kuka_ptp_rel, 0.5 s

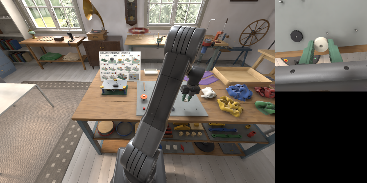R joints 30 42 79 0 59 -31, 486 -325 112, 0 1 -100, 2 -100 -1, 29. Torso joints 430. Base. Head 3 41. Camera -85 2 679, 75 3 -66, 5 -100 0

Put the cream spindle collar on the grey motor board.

PTP_REL {A1 1.82, A2 2.32, A3 -0.08, A4 0.00, A5 -2.24, A6 -1.82}
GRIP(0.0)
